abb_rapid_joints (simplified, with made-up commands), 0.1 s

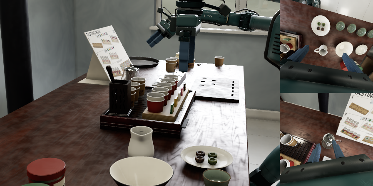R joints 87 61 -81 79 -92 50 -16, 653 -369 237, 69 23 -68, 48 -86 20, 38. L joints -17 114 31 106 116 -95 27, 381 387 301, 0 0 -100, 0 100 0, 110. Torso joints 336. Base. Camera 264 1299 476, 24 -93 -27, -97 -26 2
T_ROB_R: MoveAbsJ [87.4,60.6,-80.8,78.7,-92.0,49.7,-16.5], v10, fine, tool0;
T_ROB_R: g_MoveTo 38.3;
T_ROB_L: MoveAbsJ [-17.2,114.3,31.1,105.9,115.7,-94.6,27.2], v10, fine, tool0;
T_ROB_L: g_MoveTo 110.0;
Set_torso [335.6];
Set_base [0.0,0.0,0.0];

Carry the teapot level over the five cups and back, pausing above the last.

T_ROB_R: MoveAbsJ [85.5,61.7,-79.9,77.6,-94.7,42.7,-9.3], v150, fine, tool0;
Set_base [-0.1,-0.1,0.0];
